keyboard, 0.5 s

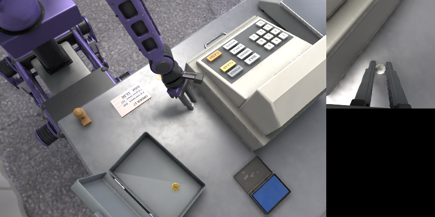R 111 751 301, 45 87 -19, -39 0 -92, 21. Camera 766, 1 94 35, 100 -1 0

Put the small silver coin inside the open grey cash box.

> r31 x21
